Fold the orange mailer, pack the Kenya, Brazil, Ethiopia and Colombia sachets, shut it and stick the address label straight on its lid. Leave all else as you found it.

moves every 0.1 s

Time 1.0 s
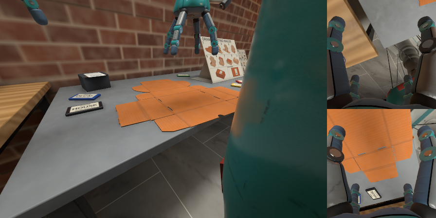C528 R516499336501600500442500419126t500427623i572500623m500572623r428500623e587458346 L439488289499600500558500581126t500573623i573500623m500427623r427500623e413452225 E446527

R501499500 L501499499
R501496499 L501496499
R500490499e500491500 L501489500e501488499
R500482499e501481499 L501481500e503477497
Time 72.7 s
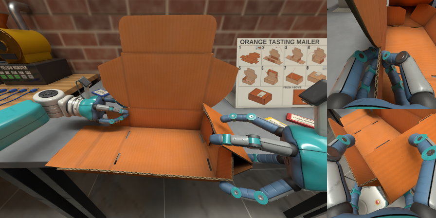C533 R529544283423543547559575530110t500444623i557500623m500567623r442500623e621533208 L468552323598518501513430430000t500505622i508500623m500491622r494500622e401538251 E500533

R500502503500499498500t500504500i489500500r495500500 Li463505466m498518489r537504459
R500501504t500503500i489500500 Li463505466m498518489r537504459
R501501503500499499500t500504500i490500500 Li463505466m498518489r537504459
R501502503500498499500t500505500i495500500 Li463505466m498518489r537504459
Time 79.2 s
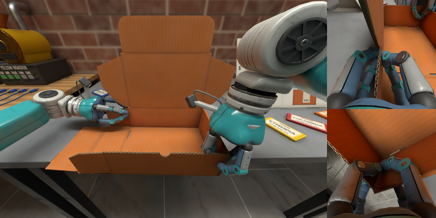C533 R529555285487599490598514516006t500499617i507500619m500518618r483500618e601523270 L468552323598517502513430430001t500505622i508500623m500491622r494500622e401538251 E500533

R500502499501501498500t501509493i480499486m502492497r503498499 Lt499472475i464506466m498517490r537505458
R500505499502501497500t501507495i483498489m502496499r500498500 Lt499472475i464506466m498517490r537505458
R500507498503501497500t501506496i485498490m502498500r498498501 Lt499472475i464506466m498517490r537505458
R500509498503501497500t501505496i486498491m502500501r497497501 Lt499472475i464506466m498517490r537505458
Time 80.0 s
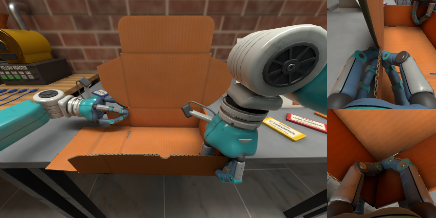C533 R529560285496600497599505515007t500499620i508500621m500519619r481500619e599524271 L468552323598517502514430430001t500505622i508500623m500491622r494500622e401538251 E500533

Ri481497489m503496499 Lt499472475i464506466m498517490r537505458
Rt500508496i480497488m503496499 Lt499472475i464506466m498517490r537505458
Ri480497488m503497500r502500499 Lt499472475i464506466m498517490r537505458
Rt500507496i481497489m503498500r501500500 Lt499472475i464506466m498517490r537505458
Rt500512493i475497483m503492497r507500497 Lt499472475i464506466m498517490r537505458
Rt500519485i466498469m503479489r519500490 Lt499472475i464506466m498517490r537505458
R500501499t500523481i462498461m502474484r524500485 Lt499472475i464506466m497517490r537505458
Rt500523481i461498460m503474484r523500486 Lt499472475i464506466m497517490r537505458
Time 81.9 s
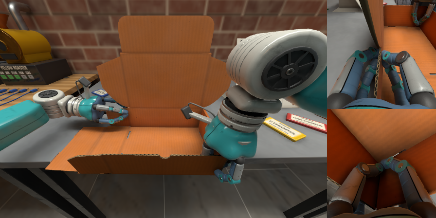C533 R529560285496600498599504515003t500501620i506500622m500517619r484500619e599525271 L468552323598517502513430430001t500505623i509500623m500491622r494500623e401538251 E500533

Rt501522481i460498456m504475485r520499489 L495498500t500501500i501500500m500499500r499500500
Rt501522481i460498455m504475485r520499489 L491497500t500502500i502500500m500498500r498500500
Rt501522481i460498454m504475485r519499489 L482497499501498500500t500502499i503500499m500497500r497500499
Rt501522481i460498454m505475485r519499489 L465496499501495500500t500506499i505500499m500494500r495500499
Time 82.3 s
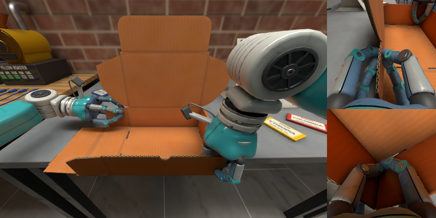C533 R529560285496600498599504515003t500501620i506500622m500517619r484500619e599525271 L461552323598518504515430430008t500509623i513500624m500488623r490500623e399538250 E500533

R501500500t501522480i460498453m505475485r519499489 L453495497501492501500t500509499i507500498m500492500r491500499
Rt501522480i460498453m505476485r519499489 L452492493501492503500t500508500i506500499m500494500r492500500
Rt501522481i460498453m505476486 L463486486500496509500t500504501i503500500m500498501r495500501
R501500499500500500500t501522481i460499452m505476485r518499490 L485477473499504519500
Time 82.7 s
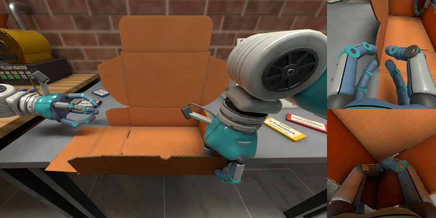C533 R529560285496600498599504515003t500501620i506500622m500518619r484500619e599525271 L443547319595528512528433431022t500518623i518500623m500482623r482500623e387535241 E500533

Rt502522481i460499452m505476485r518499490 L508470465498510527500
Rt502522480i459499451m505476485 L526469467498510531500
Rt502522481i459499451m505476486 L539473477499507531500r501500500
R500500500t502520483i461498455m506479489r514499493 L550478491499504529500
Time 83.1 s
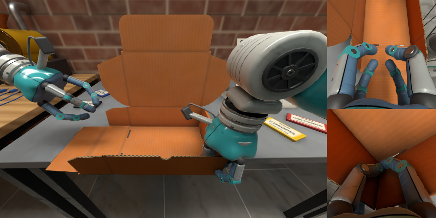C533 R529560285497600498599504515004t500501620i506500622m500518619r484500619e599525271 L456537306573568500547449428022t500518623i518500623m500483623r482500623e376522247 E500533

Rt502522481i459499450m505476486r517499491 L558482501499501527500e532479568
Rt502522481i459499450m506476486 L561484504500500526500e549479570
Rt502522481i459499449m506476486 L561485504500499525500e561475567
Rt502522481i459499449m506476486 L560487504500499522500
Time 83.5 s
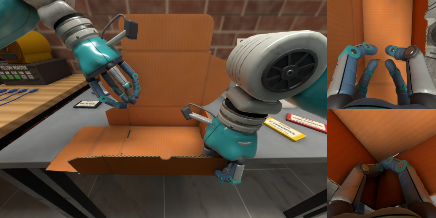C533 R529560285497600498599504515003t500501620i506500622m500518619r484500619e599525271 L481531309542591500563471428022t500518623i518500623m500483623r483500623e395512277 E500533

Rt502522481i459499448m506476486 L558491503501500519500
Rt502522481i459499448m506476486 L555495502501500516500
Rt502522481i459499448m506476486r516499492 L553498501500500512500
Rt502522481i459499447m506476486 L553499501500500510500
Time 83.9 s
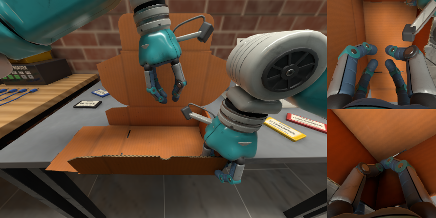C533 R529560285497600498599504515003t500501620i506500622m500518619r484500619e599525271 L505530310520598500568486428022t500518623i518500623m500483623r483500623e425501292 E500533

Rt502522481i459499447m506476486 L552501501500500509500
Rt502522481i459499447m506476486 L551504501500500509500
Rt502522481i459499447m506476486 L546509500501500508500
Rt502522481i459499447m506476486 L533518499501500505500
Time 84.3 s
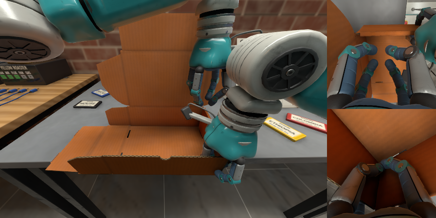C533 R529560285497600498599504515003t500501620i506500622m500518619r484500619e599525271 L524532311507600500570495428022t500518623i518500623m500483623r483500623e452493292 E500533

Rt502522481i459499447m506476487 L519521499501500502500
Rt502522481i459499447m507477487r515499493 L508512500
Rt502522481i459499446m507476486 L502502500500500500500
Rt501524478i464500467m505474483r516499492
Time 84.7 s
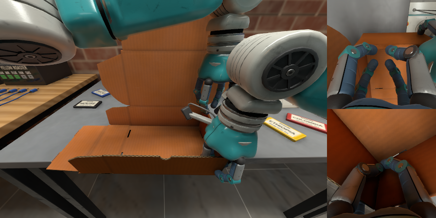C533 R529560285497600498599504515004t500501620i506500622m500518620r484500620e599525271 L529538311505600500570497428022t500518623i518500623m500483623r483500623e458494290 E500533

Rt501524478m505474483r516499491
Rt501524478i463500466m505474483r516499491 L500500499t500494500i495500500m500506500r505500500
Rt502523479i460500458m506474484r516499491 L499503499
Rt502524479m506474484r516499492 L499505499t500494500i495500500m500506500r506500500
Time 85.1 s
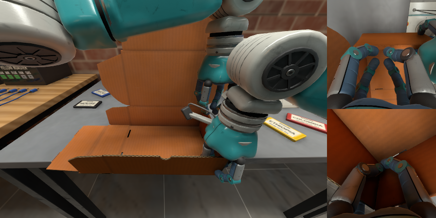C533 R529560285497600498599504515003t500501620i506500623m500518619r484500620e599525271 L529539311505600500570497428012t500513623i515500623m500487624r486500624e458495289 E500533

Rt502524479m506474484r516499492 L499507500t500494500i495500500m500506500r506500500
Rt502524479m506474484r516499492 L500507500t500494500i495500500m500506500r506500500
Rt502524478m506474483r516499491 L500507500t500494499i495500500m500507499r506500499
Rt502524477i463500466m505474483r515499492 L500507499t500494499i495500500m500507499r506500499
